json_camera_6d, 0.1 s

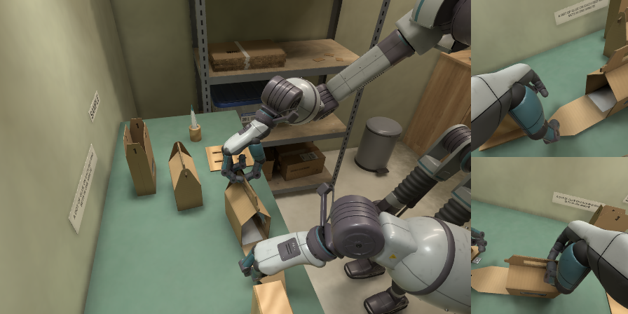R 20 69 782, 5 95 31, -99 8 -9, 0, tips 24 47 132, 28 65 134, 9 56 79. L 77 255 661, -6 60 79, 97 -16 19, 39, tips 22 -17 145, 22 -99 147, 9 -54 93. Base. Camera 697, 0 -78 -62
{"right": {"position": [0.020, 0.069, 0.782], "rotation": [0.111, 0.299, -0.948, -0.992, 0.083, -0.090], "gripper": 0.000, "thumb": [0.024, 0.047, 0.132], "index": [0.028, 0.065, 0.134], "middle": [0.009, 0.056, 0.079]}, "left": {"position": [0.077, 0.255, 0.661], "rotation": [-0.240, -0.781, 0.577, 0.969, -0.157, 0.191], "gripper": 0.039, "thumb": [0.022, -0.017, 0.145], "index": [0.022, -0.099, 0.147], "middle": [0.009, -0.054, 0.093]}, "base": [0.000, 0.000, 0.000]}

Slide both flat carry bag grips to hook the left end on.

{"right": {"position": [0.015, 0.055, 0.799], "rotation": [0.111, 0.299, -0.948, -0.992, 0.085, -0.090], "gripper": 0.000, "thumb": [0.025, 0.055, 0.128], "index": [0.029, 0.058, 0.130], "middle": [0.009, 0.056, 0.079]}, "left": {"position": [0.077, 0.255, 0.661], "rotation": [-0.240, -0.780, 0.578, 0.969, -0.157, 0.191], "gripper": 0.033, "thumb": [0.024, -0.022, 0.135], "index": [0.024, -0.095, 0.139], "middle": [0.009, -0.054, 0.093]}, "base": [0.000, 0.000, 0.000]}
